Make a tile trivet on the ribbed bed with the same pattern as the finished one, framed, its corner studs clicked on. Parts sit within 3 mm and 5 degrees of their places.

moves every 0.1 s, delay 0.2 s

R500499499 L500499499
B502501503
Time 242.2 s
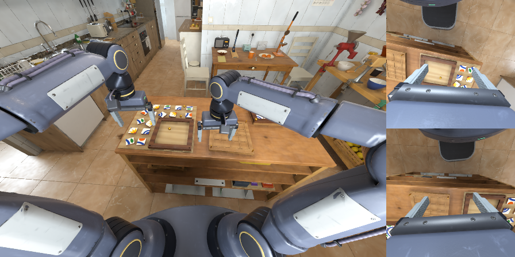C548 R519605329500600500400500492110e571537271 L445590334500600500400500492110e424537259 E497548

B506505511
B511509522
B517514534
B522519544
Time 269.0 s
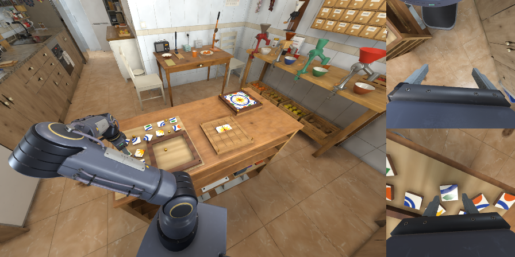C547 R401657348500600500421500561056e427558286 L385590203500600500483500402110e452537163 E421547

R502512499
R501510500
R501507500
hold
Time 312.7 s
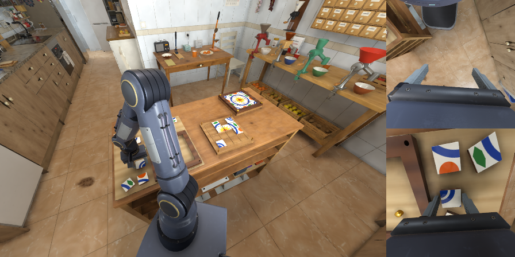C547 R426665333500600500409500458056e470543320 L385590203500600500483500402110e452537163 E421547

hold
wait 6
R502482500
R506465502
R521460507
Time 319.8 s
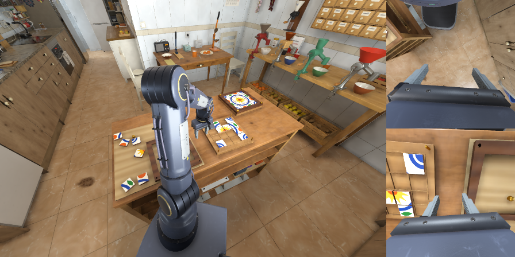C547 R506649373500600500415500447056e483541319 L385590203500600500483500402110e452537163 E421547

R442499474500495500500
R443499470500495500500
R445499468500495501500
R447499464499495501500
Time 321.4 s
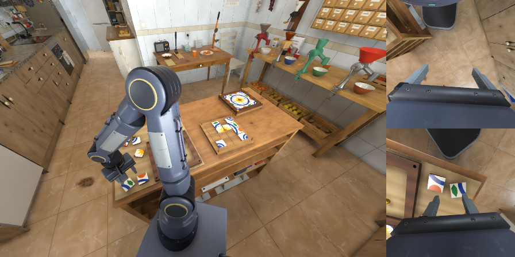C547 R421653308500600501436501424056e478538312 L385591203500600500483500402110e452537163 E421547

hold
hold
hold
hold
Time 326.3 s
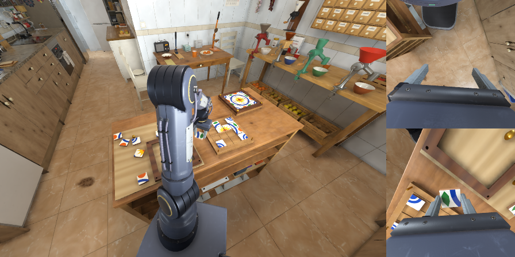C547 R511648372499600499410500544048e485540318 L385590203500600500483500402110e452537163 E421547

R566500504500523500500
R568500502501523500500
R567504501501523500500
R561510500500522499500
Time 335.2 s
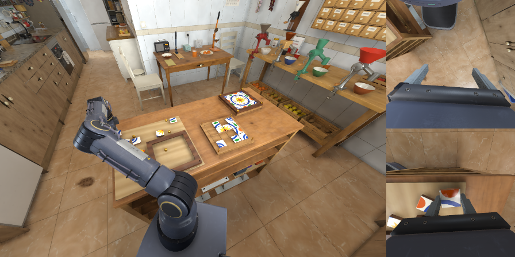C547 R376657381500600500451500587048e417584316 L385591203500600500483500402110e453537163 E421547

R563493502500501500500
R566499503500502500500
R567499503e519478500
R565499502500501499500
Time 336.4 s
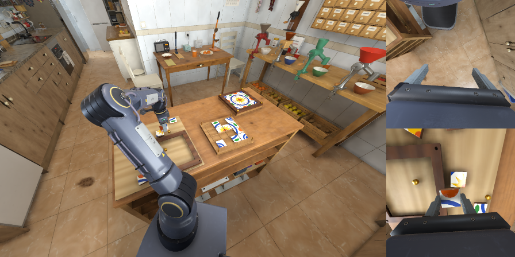C547 R455648387500600500455500589048e444553318 L385590203500600500483500402110e452537163 E421547

R566499502
R565499502e523503520
R567499502500501500500e522506522
R567499503501502500500e524509524
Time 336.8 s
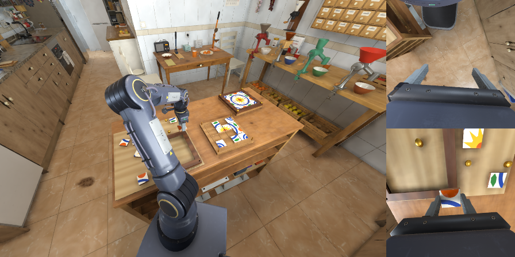C547 R483648388500600500457500590048e457551326 L385590203500600500483500402110e452537163 E421547

R566499503
R566503502500501499500
R561509502500502499500
R542517501
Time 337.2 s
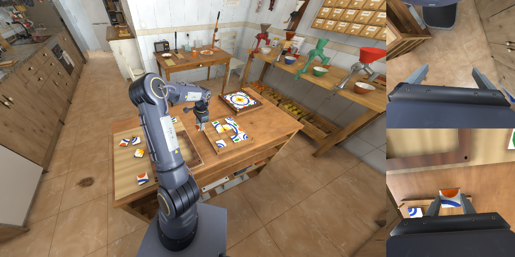C547 R511648390499600500459500591048e467555336 L385590203500600500483500402110e452537163 E421547

R521521499
R507515499
hold
hold
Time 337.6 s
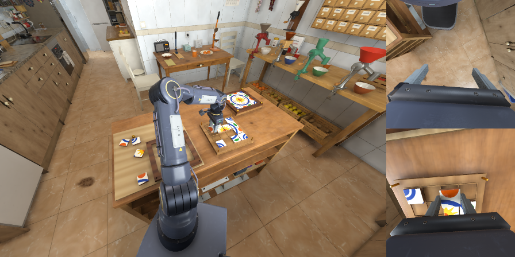C547 R529655392500600500460500592048e475563346 L385590203500600500483500402110e452537163 E421547

hold
R500504498
R500509498
R500510499
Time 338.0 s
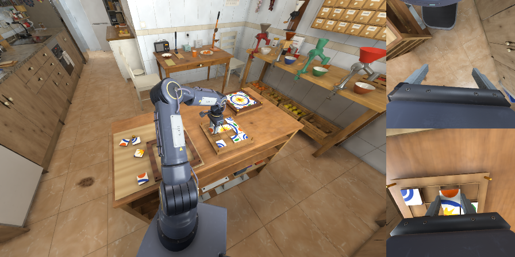C547 R530657392500600500460500592048e475564347 L385590203500600500483500402110e452537163 E421547

R500507499500501500510
R501503499500500500508
R501500499
R501499499
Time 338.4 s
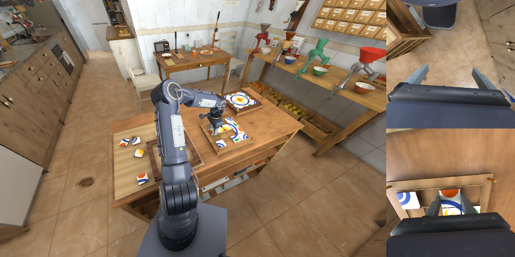C547 R529661391500600500461500592048e475565349 L385590203500600500483500402110e452537163 E421547

hold
hold
hold
hold
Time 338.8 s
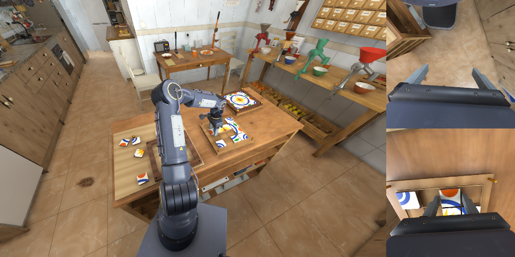C547 R529661391500600500460500592056e475566349 L385590203500600500483500402110e452537163 E421547

R496483497
R488468495e491481483
R469472488500496501500e484474472
R450486482500491500500e481470464
R440495478500487500500e482469459
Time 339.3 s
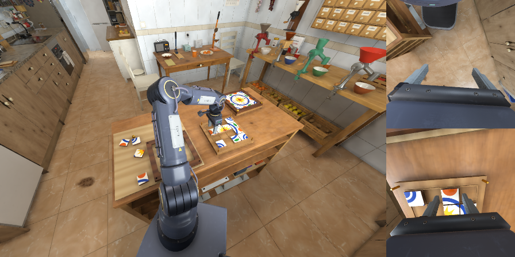C547 R526653390501600500460500592056e473561345 L385590203500600500483500402110e452537163 E421547

R440498478500484500500e487473461
R438500477499482500500e491477461
R438500478499482500500e493481464
R438499478500482501500e492486467
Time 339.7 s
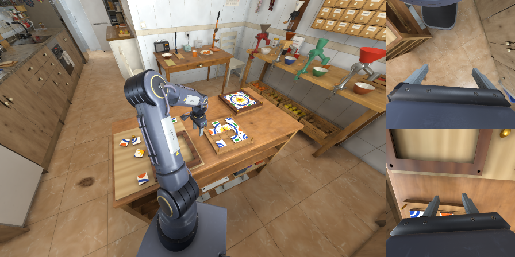C547 R501651381500600501442500581056e467549328 L385591203500600500483500402110e452537163 E421547

R438499478500482501500
R438499478500482500500
R438499478500483500500
R439499478500483501500
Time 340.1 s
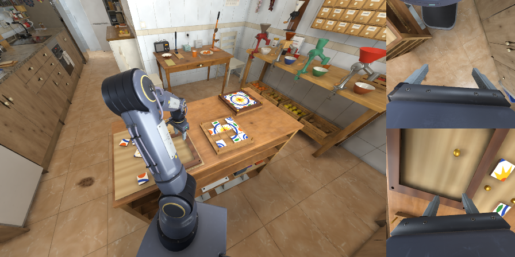C547 R475651371500600500423500563056e463542314 L385590203500600500483500402110e452537163 E421547

R440499478499483501500
R438499478499482501500
R439500478500482500500
R441503479500483500500
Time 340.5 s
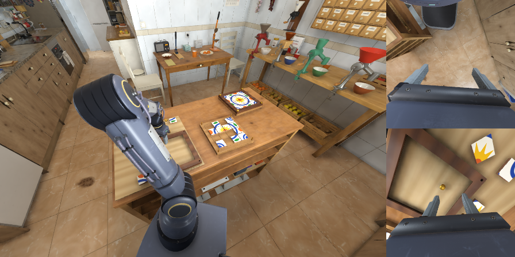C547 R448651362500600500409500541056e457541304 L385590203500600500483500402110e452537163 E421547

R444507480500483501500
R457514484500485501500
R476517491500489501500
R489512496499494501500
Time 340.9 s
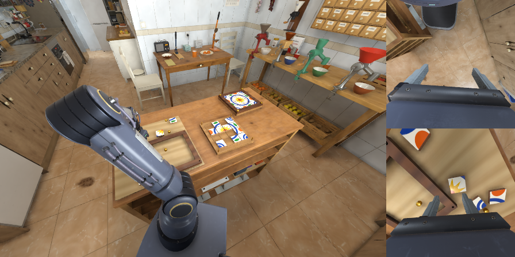C547 R424653352501600500401501517056e448544297 L385590203500600500483500402110e452537163 E421547

R497504499
hold
hold
R502505498
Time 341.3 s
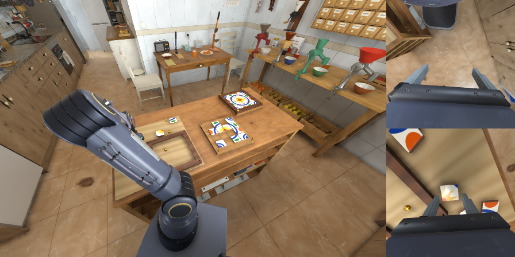C547 R419658351500600500400500509056e443547298 L385590203500600500483500402110e452537163 E421547

R503511497
R503513497
R502512499e491506502
R501509500
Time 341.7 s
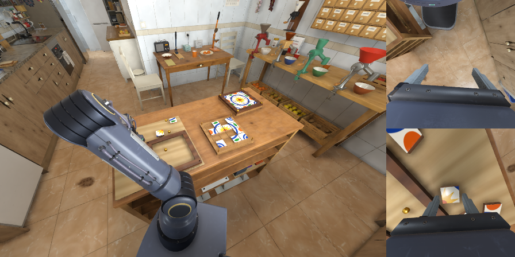C547 R419661350500600500400500509056e443547299 L385590203500600500483500402110e452537163 E421547

R501506500
R501503499
hold
hold
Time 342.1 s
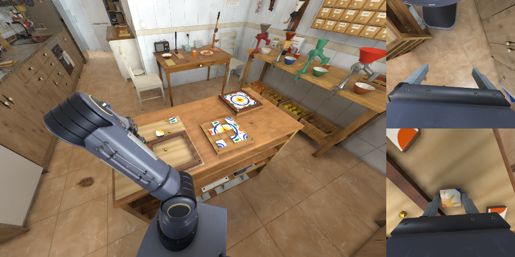C547 R420665350500600500400500509056e440549300 L385591203500600500483500402110e452537163 E421547

R501499500501500500483
hold
hold
hold
hold
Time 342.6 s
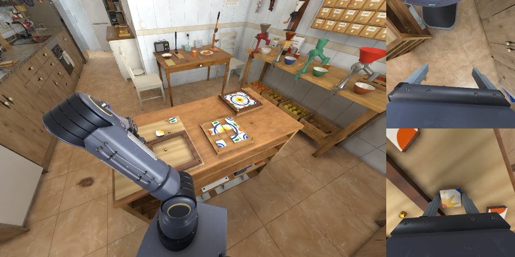C547 R420665350500600500400500509056e440549299 L385590203500600500483500402110e452537163 E421547

hold
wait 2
R502483500
R506467501
R522461504500498500500
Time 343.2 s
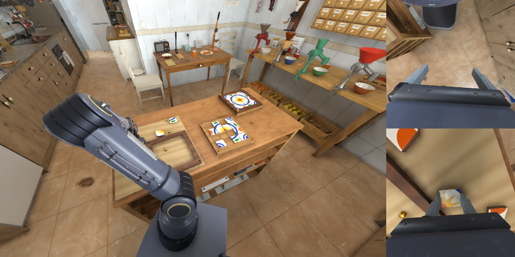C547 R420665350500600500400500509048e440549299 L385590203500600500483500402110e452537163 E421547

R539466509500496500500
R552481512499495500500
R557494514499495500500
R560499515500494499500
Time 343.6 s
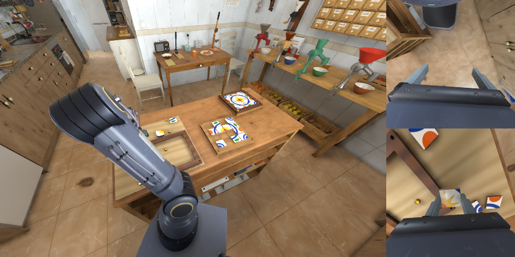C547 R428650353500600501400499507048e453541297 L385591203500600500483500402110e452537163 E421547

R561499515501493499500e535494513
R562499514500493500500e535496512
R561500514500494500500e534498512
R561500514500494499500e533500511
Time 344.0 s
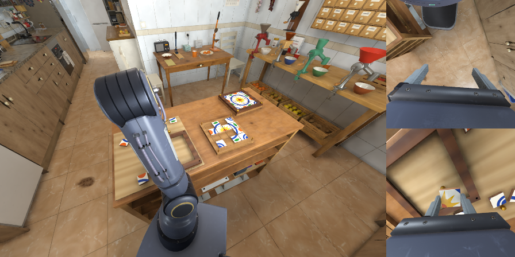C547 R453649359500600500400500498048e470537304 L385590203500600500483500402110e452537163 E421547

R560499514501494499500e530501510
R560499515501494499500e530502510
R561499515501493500500
R562499515500493500500
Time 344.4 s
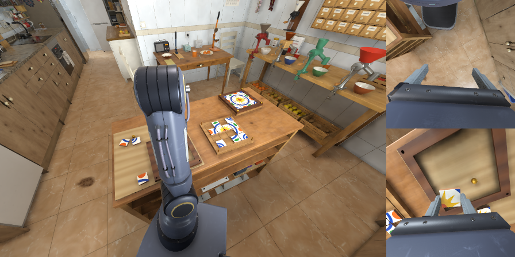C547 R478649366499600500401499489048e484537309 L385590203500600500483500402110e452537163 E421547

R562499515500494500500
R561499514500494499500e542511506
R560499514501494499500e538513505
R558499514501494500500e539515505
